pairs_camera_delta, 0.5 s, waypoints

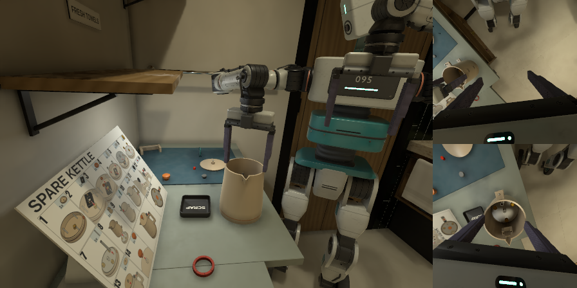R 91 59 654, -5 94 34, 91 18 -37, 113. L 355 -46 521, -5 94 35, 91 18 -36, 128. Base. Camera 1261, 5 -94 -35

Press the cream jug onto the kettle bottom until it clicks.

R: position x=+0 y=-8 z=-2 rotation rx=+0.9 ry=+0.6 rz=+0.0 grip=-40 | L: position x=-2 y=+1 z=-1 rotation rx=+0.1 ry=+0.1 rz=-0.1 | base forward=+0 left=+0 turn_left=+0.0
